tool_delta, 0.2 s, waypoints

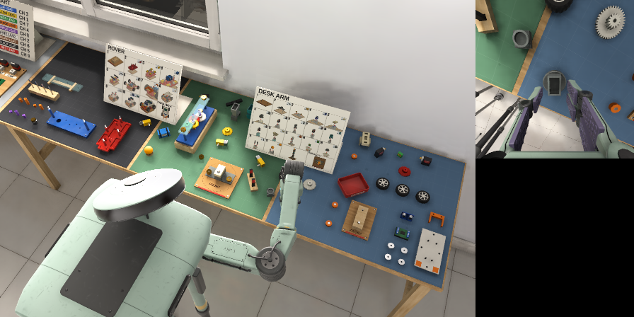R 160 1594 892, -1 100 0, 100 1 5, 43. Base. Camera 1669, -3 82 57, 100 3 0

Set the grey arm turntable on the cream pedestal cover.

R500500505500500500500
